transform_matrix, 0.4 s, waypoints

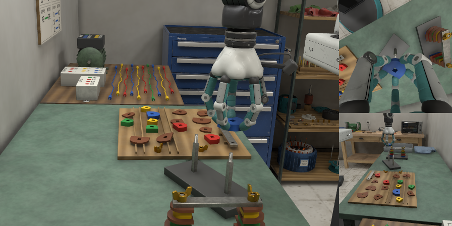R 463 295 188, 0 2 -100, 98 20 0, 44, tips 0 -31 146, 28 -9 146, 18 25 146, -18 23 146, -27 -8 146. Base. Camera 671 1071 451, -9 -95 -31, -100 9 4
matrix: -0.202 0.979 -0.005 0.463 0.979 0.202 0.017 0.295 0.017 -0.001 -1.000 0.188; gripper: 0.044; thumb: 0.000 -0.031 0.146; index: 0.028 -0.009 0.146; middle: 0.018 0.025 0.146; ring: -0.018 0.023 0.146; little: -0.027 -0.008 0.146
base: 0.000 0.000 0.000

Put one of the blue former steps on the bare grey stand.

matrix: -0.210 0.978 0.002 0.460 0.978 0.210 0.006 0.296 0.005 0.003 -1.000 0.091; gripper: 0.030; thumb: 0.000 -0.021 0.142; index: 0.013 -0.005 0.140; middle: 0.008 0.013 0.140; ring: -0.005 0.019 0.141; little: -0.015 -0.012 0.141
base: 0.000 0.000 0.001
